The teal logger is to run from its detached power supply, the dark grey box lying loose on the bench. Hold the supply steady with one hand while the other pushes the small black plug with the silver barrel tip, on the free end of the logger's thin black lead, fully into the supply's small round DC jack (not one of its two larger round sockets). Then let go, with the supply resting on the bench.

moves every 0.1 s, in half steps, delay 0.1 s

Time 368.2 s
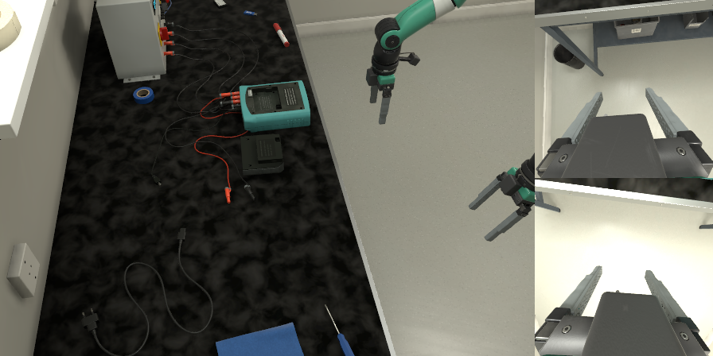C548 R570754534500600500486500599080e613649538 L615753434453588493486500599080e694664446

hold
B501498502
B503494509
B507488518
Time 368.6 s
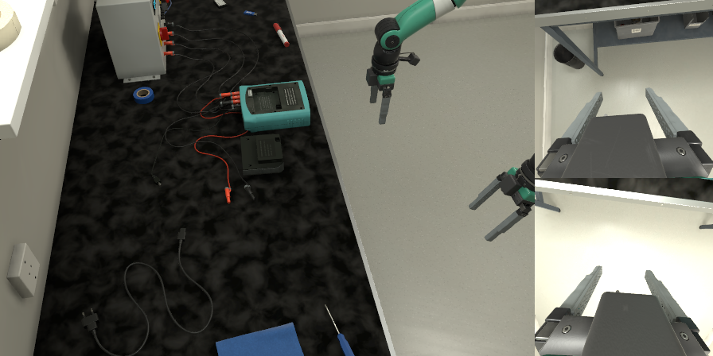C548 R570754534500600500486500599080e613649538 L615753434453588493486500599080e694664446

B510482528
B514476536
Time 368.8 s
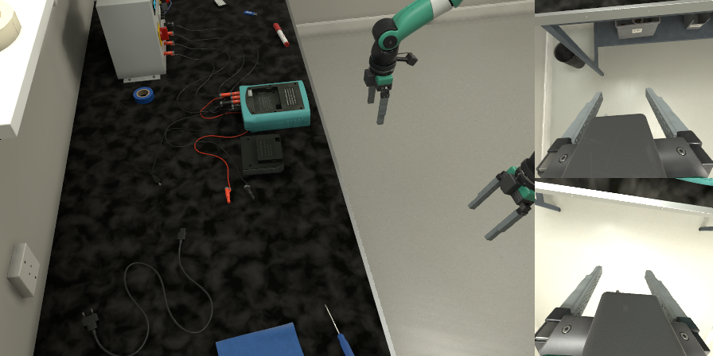C548 R568754534500600500483500599080e611649538 L615753435453588492484500599080e693664448

B517471545
B521465552
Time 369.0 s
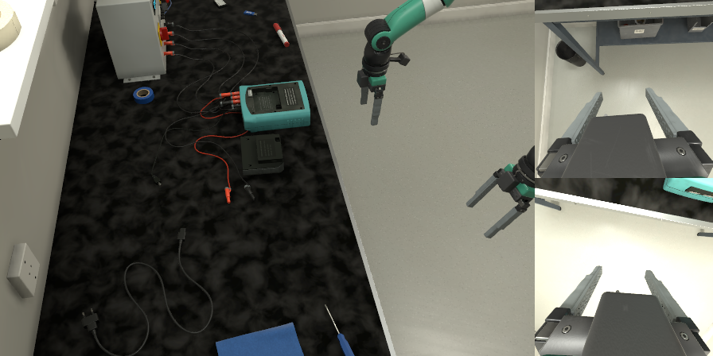C548 R563754533500600500479500598080e605649540 L614753437453588490479500598080e692664454

B524461560
B526457566
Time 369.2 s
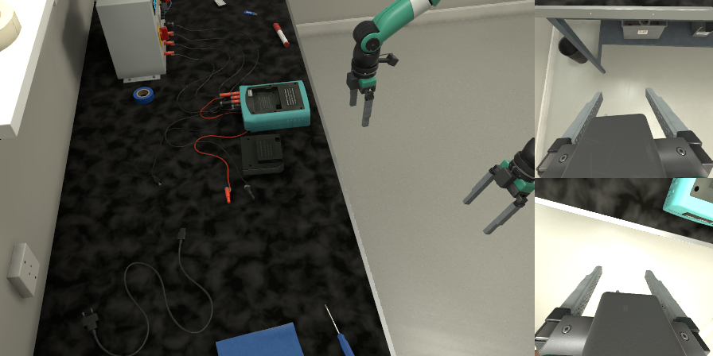C548 R555754531500600500471500596080e597649541 L614753439454588486472500596080e690664462

B529454572
B531451576
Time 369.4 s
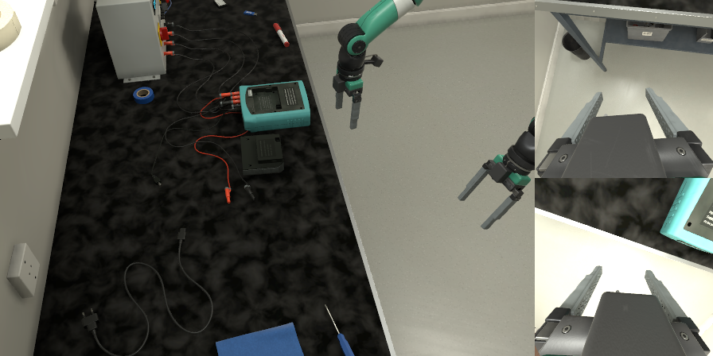C548 R545754529500600500463500593080e586649542 L612753442455588482463500593080e686664472

B533448580
B534447583
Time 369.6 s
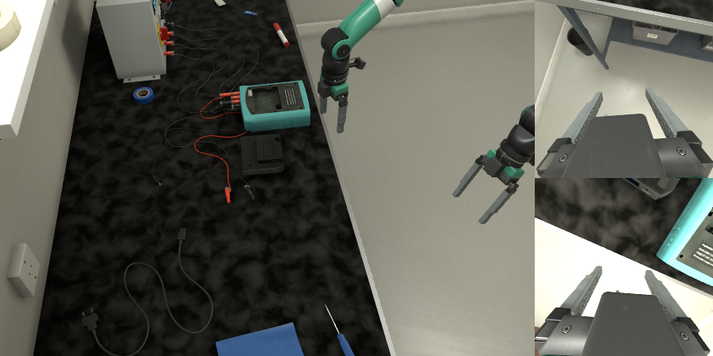C548 R534754524500600500453500588080e573649542 L610753446458588477453500588080e681664484

B535446585
B535445586
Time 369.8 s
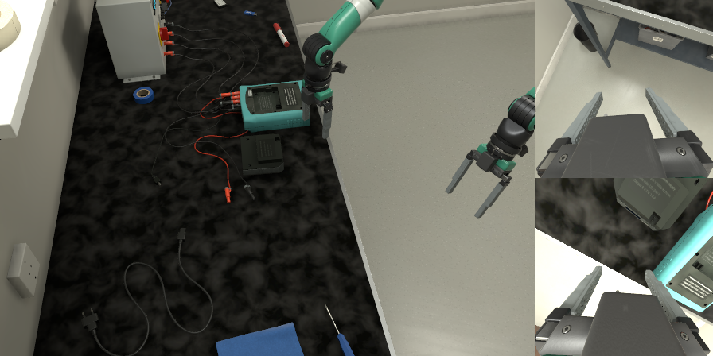C548 R523754518500600500442500582080e560649541 L608753450461588473443500582080e673664495

B535445586
B534446585
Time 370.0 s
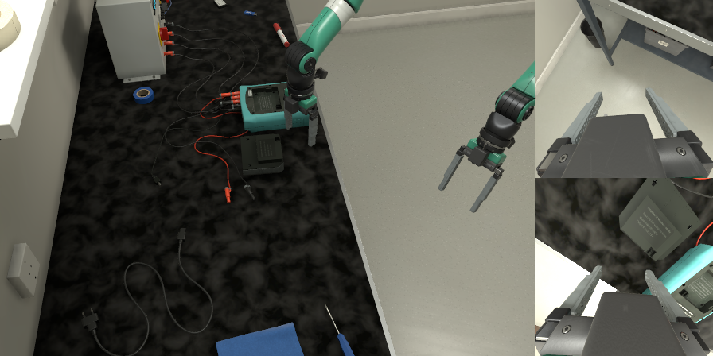C548 R512754510500600500433500574080e546649537 L605753453464588468433500574080e664664506

B534448582
B532450578
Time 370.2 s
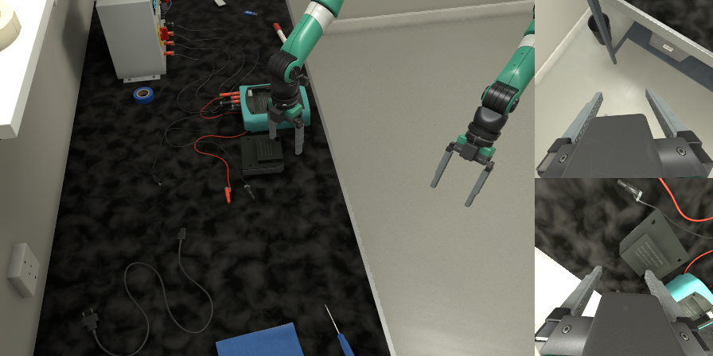C548 R503754501500600500424500565080e533649532 L602753456469588464424500565080e654664516

B530452574
B528455569
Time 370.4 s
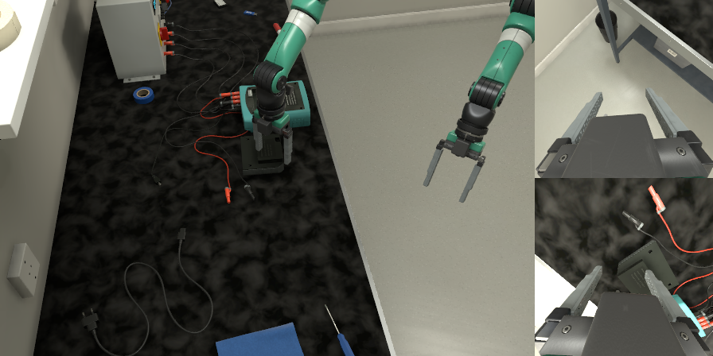C548 R494754492500600500417500556080e521649526 L598753458473588460417500556080e643664524

B525459563
B522464556
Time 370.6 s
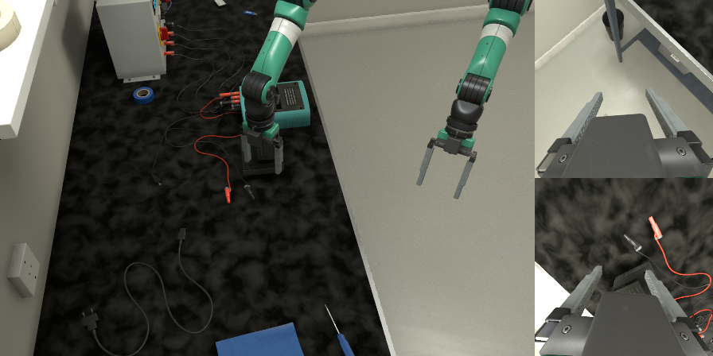C548 R488754483500600500412500547080e511649520 L595753460477588458412500547080e633664530

B519468549
B516473541
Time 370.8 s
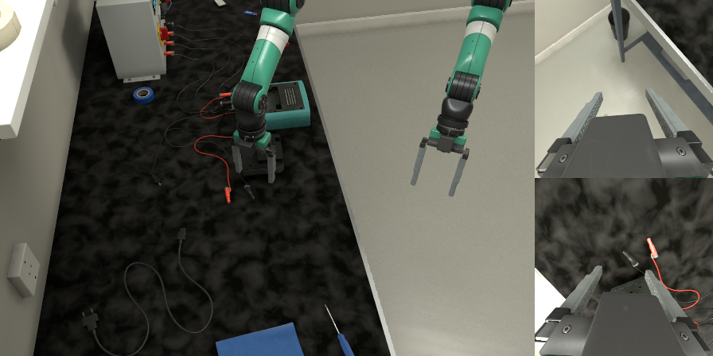C548 R484754475500600500408500540080e504649513 L592753461481588456408500540080e624664534

B511480532
B505491523
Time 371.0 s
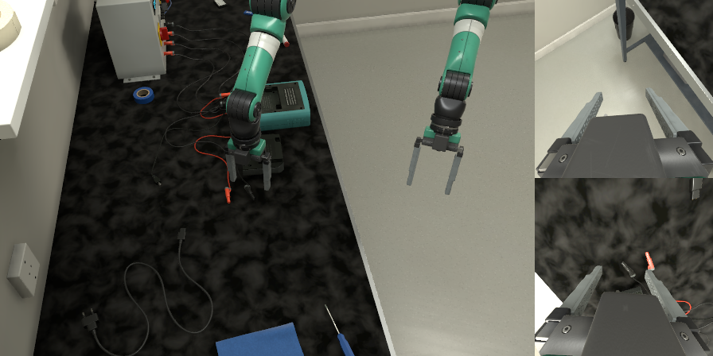C548 R481754469500600500406500534080e498649508 L590753461484588455406500534080e617664537

B501499514
hold
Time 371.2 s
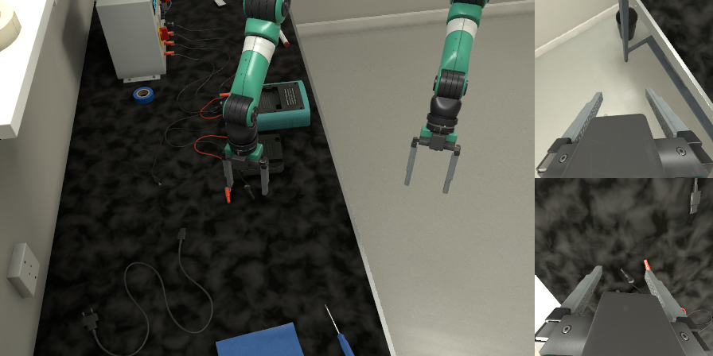C548 R480754465500600500405500530080e496649506 L590753462485588454405500530080e614664538

hold
hold
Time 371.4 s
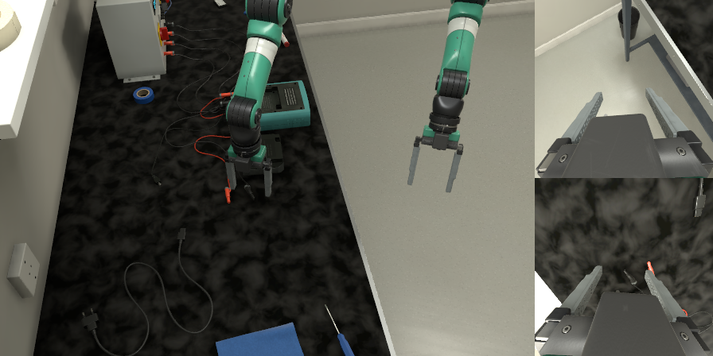C548 R482754464500600500404500529080e497649505 L592753462486588454404500529080e615664539

hold
R501502499501498507460 L487508498493506501500
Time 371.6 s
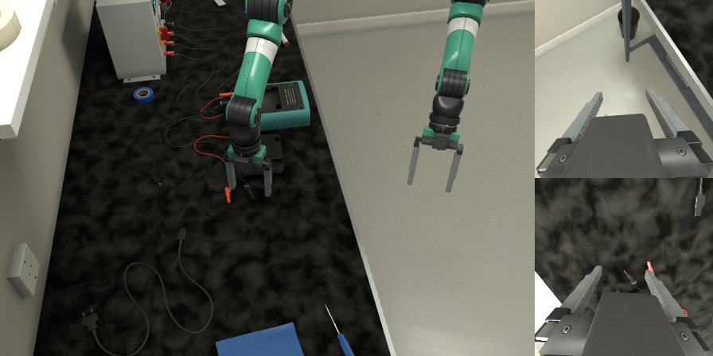C548 R482754464500600500404500529080e497649505 L591753462486588454404500530080e615664539

R501502496501496516460 L473518495486514503500
R502504490500492525460 L458528497476522504500
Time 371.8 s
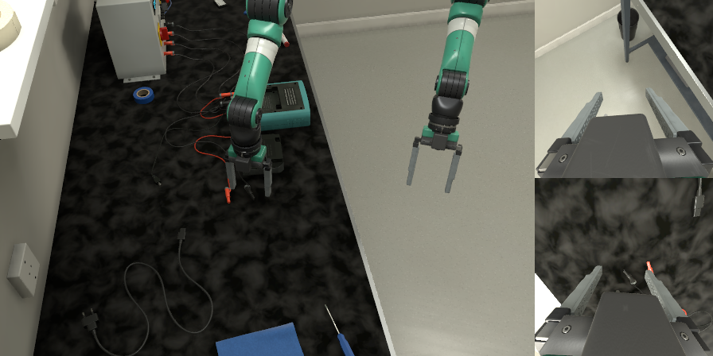C548 R482754464498600500404498529080e497649505 L590754462485587453405500531080e615664538

R497502489497490531460 L450532501472528505500
R493502487494490534474 L445528512470534507500
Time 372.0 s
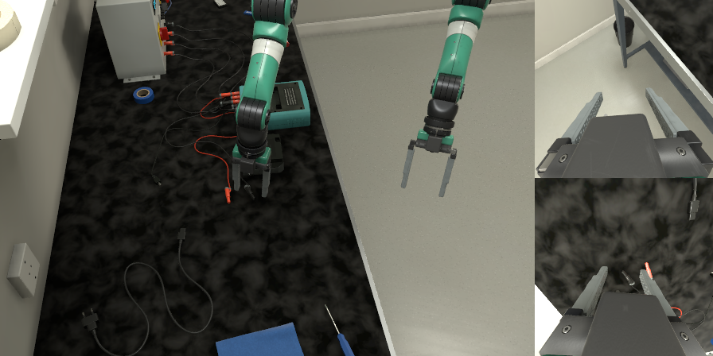C548 R482754464490600500404490527053e500650505 L586756461481583447407502538080e615664537

R489500486491492534500 L443522519470536510500
R482498484488492534500 L443514530472536511500
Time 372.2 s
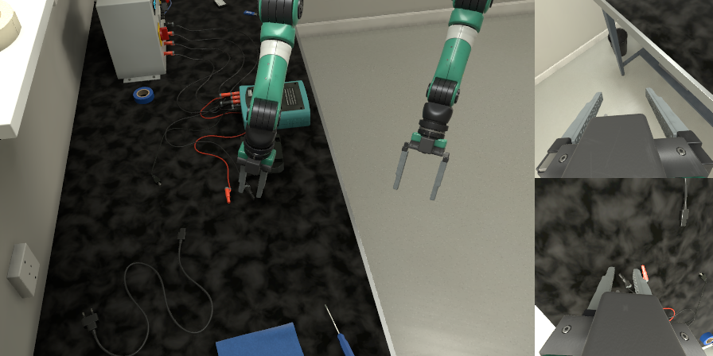C548 R482754463480598498405481524034e503652507 L582759462473577443412504547080e616665534

R478496483485492534500 L443508539474538514500
R471494484481490532500 L439502549479540515500
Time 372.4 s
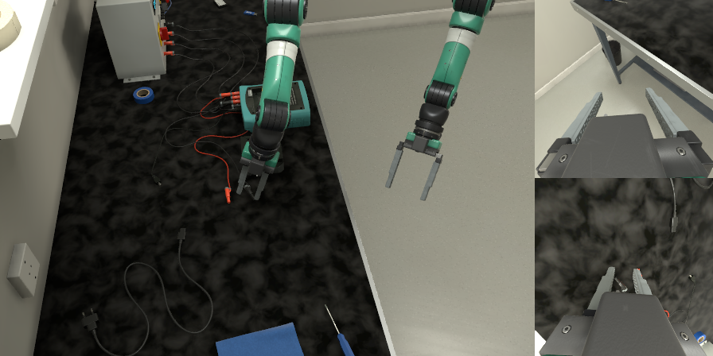C548 R480754461470595494407472523034e506653508 L577760464465571439417506555080e616665532

R466492483480490531500 L437498556483542517500
R459492487477490528500 L434494561487542518500
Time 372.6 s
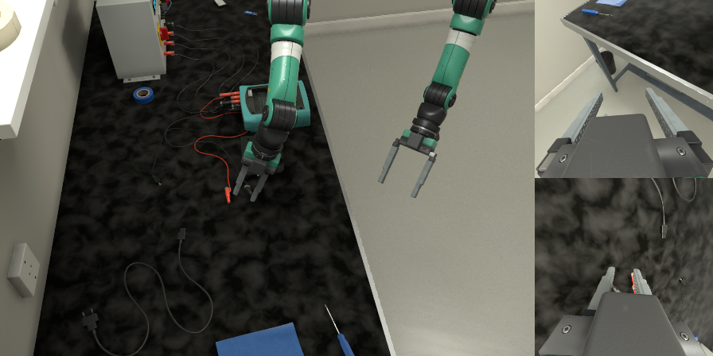C548 R477754459461591488409464522034e508655510 L572760469455565439424507564080e615665530

R454492487476488527500 L433490566491542520500
R446494494476488524500 L430486566494544520500
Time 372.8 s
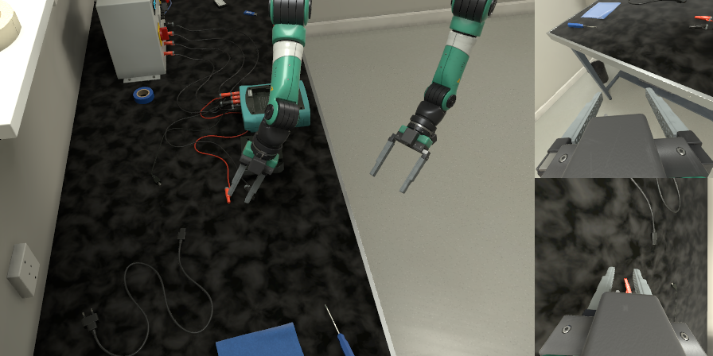C548 R474753458454587480412458522034e509657513 L567760474444560443432506573080e615666528

R439492495474484522500 L427484566498544521500
R435494499473482518500 L426480558501546518500
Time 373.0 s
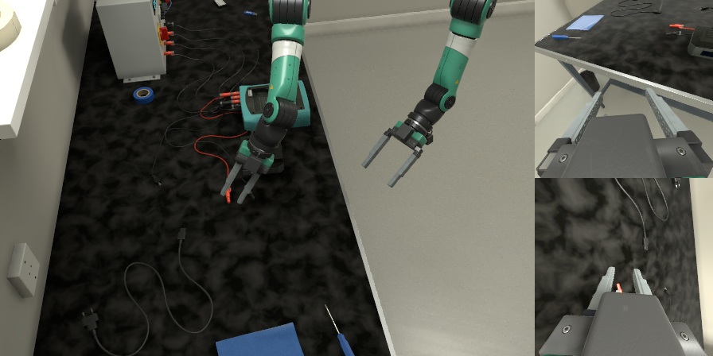C548 R469752457449582472414454521034e508658516 L561758479434556450442504581080e613666526

R433496506472478514500 L423478553503546517500
R435498510473476507500 L425476537503546514500
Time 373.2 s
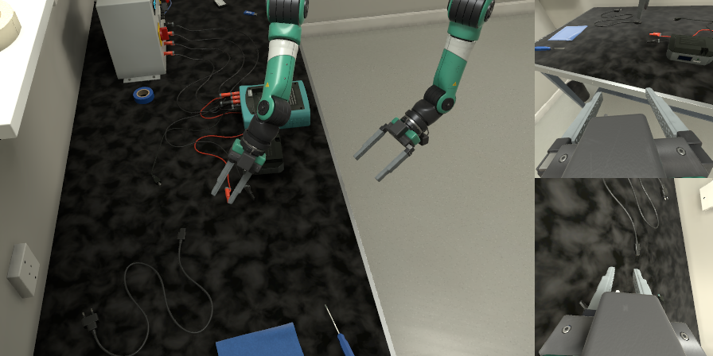C548 R463752457447576463415451520034e507660520 L554757484425552459453500588080e611666524

R440498513476474501500 L425474526503546511500
R450496512477472497500 L425470506500548506500
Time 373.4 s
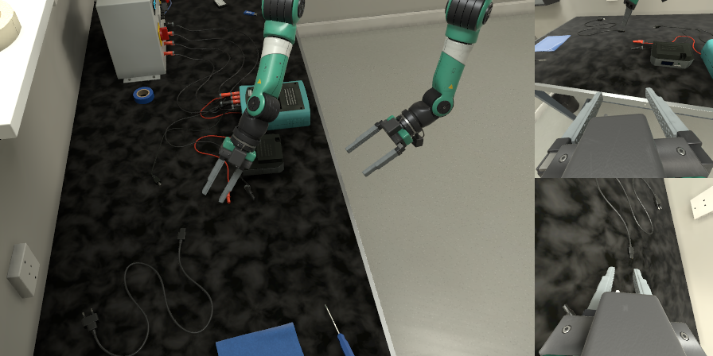C548 R457752458449572453415451518034e505661524 L548754488418549471465498594080e610666521

R457490511479472495500 L428468492497548503500
R465484507480470494500 L432466476492548500500
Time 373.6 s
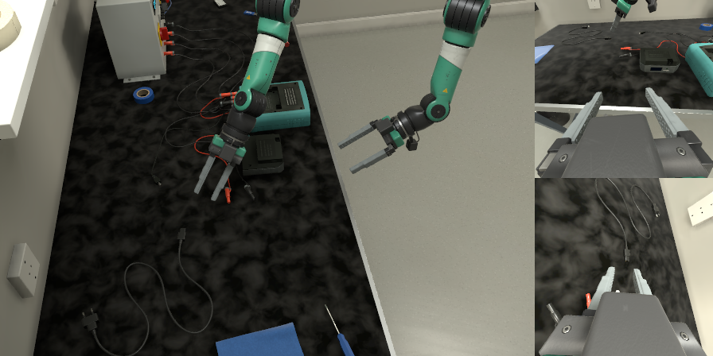C548 R453752459454569444413453514034e502662527 L541752488414547483479498598080e608666518

R469478502483470491500 L437464469489546497500
R475472502486468489500 L438462465486544494500
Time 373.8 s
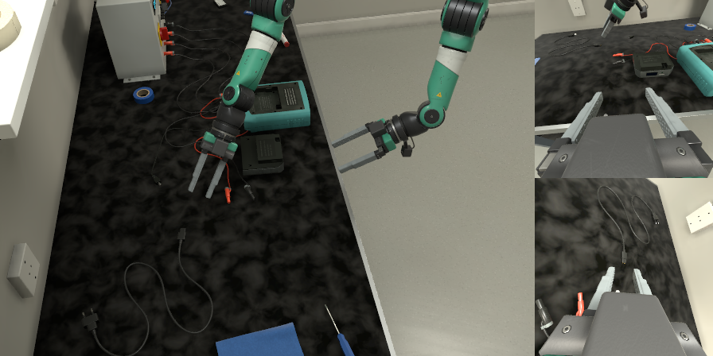C548 R450750460461566436411455508034e499662529 L535749486412547494493500600080e605666514

R477466503487468487500 L440458464486544491500
R477462505492466489500 L441456465485544490500
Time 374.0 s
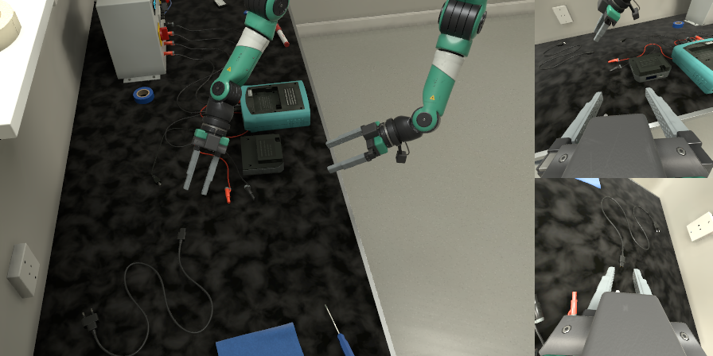C548 R448747460470565430409459502034e496662531 L530745483413549504507505600080e603665510

R477458508493466490500 L442452470485544490500
R477454514496464490500 L442450478485542487500
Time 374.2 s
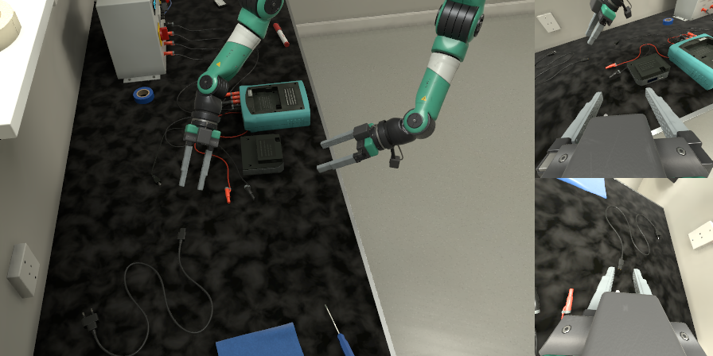C548 R446744460479563425408462493034e492661532 L525741480415552513520509598080e600664506

R476452518500464489500 L441448485485542487500
R474452525506464489500 L442446492486542486500
